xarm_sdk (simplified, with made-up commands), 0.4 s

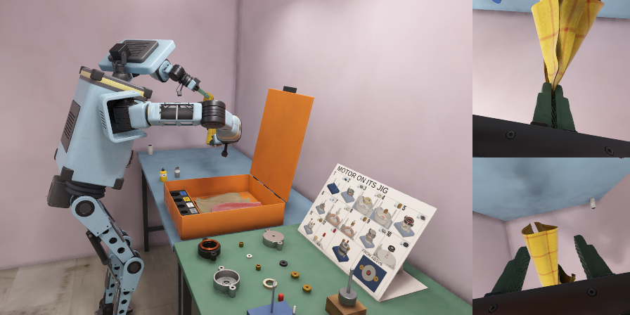R 552 -64 221, 14 90 -41, -99 15 -1, 62. L 584 132 446, 74 -35 -57, 42 91 0, 3. Base. Camera -284 -1569 642, 52 81 -28, 85 -53 5
right.set_servo_cartesian([552.1, -64.1, 221.2, -178.8, 65.6, -97.4])
right.set_gripper_position(477)
left.set_servo_cartesian([584.4, 131.5, 445.8, 179.7, 55.2, 154.8])
left.set_gripper_position(21)
base.move(0.0, 0.0, 0.0)

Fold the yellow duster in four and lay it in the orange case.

right.set_servo_cartesian([552.1, -65.6, 223.6, -178.1, 68.0, -96.8])
right.set_gripper_position(454)
left.set_servo_cartesian([584.5, 131.6, 458.3, 179.7, 55.2, 154.7])
left.set_gripper_position(0)
base.move(-0.1, -0.1, 0.0)
